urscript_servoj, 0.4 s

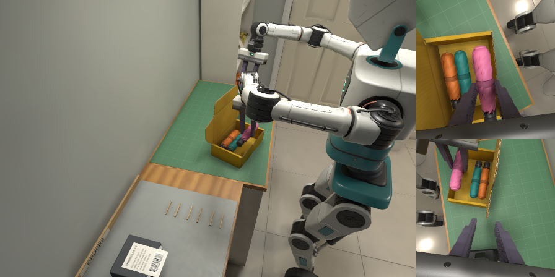R joints 89 36 -79 79 99 -87 -40, 548 -142 227, 2 31 -95, 99 -11 -2, 40. L joints 95 17 -107 87 101 -78 -29, 452 55 118, -10 1 -100, -99 11 10, 37. Torso joints 381. Base. Camera 215 923 851, 34 -67 -66, -89 -46 1
servoj([1.5451, 0.6267, -1.3746, 1.3788, 1.7297, -1.5178, -0.6981]) # right
rq_move(176) # right
servoj([1.6666, 0.2990, -1.8619, 1.5165, 1.7681, -1.3630, -0.5072]) # left
rq_move(181) # left
set_torso([0.381])
set_base([0.000, 0.000, 0.0000])

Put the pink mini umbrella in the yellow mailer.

servoj([1.5450, 0.6278, -1.3743, 1.3802, 1.7299, -1.5178, -0.6975]) # right
servoj([1.5687, 0.2685, -1.8909, 1.4430, 1.7070, -1.3072, -0.5450]) # left
rq_move(194) # left
set_base([0.000, 0.000, -0.0001])
